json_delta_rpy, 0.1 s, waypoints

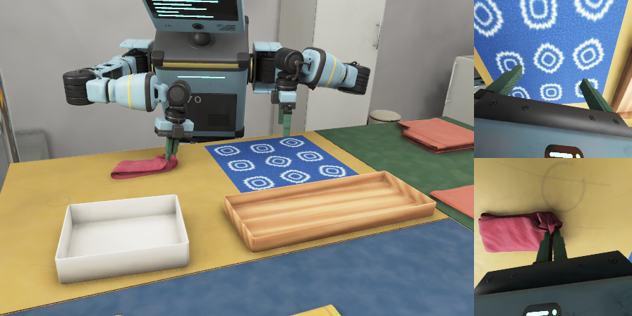R 450 -85 30, 8 -15 -99, -41 90 -17, 5. L 420 275 128, 0 0 -100, 100 0 0, 110. Base. Camera 1650 89 546, -92 3 -40, 2 100 2

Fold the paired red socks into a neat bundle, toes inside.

{"right": {"position": {"x": 12.7, "y": -28.7, "z": 41.4}, "rotation": {"roll": -0.1, "pitch": 0.0, "yaw": 0.2}, "grip": 0.00}, "left": {"position": {"x": 0.5, "y": -0.4, "z": 0.0}}, "base": {"forward": 0.0, "left": 0.1, "turn_left": 0.0}}
